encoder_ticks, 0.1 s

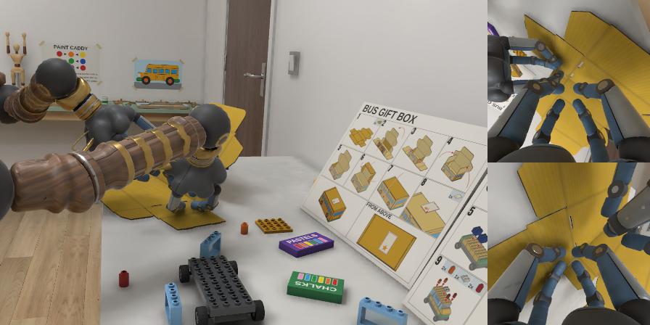R joints 72 37 -84 100 74 -75 -12, 655 -182 29, 19 67 -72, 81 30 50, 23, tips 0 -21 178, 22 0 179, 1 22 179, -22 0 179. L joints 27 39 -96 119 -2 -92 65, 592 -117 93, 69 -17 -70, -69 16 -71, 31, tips 0 26 179, 25 0 179, 0 -25 179, -25 0 179. Torso joints 323. Base. Camera 191 -1131 371, 53 82 -23, 84 -53 6
2863,2468,1089,3181,2885,1197,1914,23,0,-21,178,22,0,179,1,22,179,-22,0,179,2356,2487,956,3404,2029,1006,2785,31,0,26,179,25,0,179,0,-25,179,-25,0,179,323,0,0,2048

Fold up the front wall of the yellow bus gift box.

2857,2466,1087,3162,2885,1198,1905,36,0,-34,183,22,0,179,0,22,179,-58,-16,188,2353,2474,937,3435,2008,969,2796,43,0,32,179,32,0,179,0,-32,179,-32,0,179,321,0,0,2048
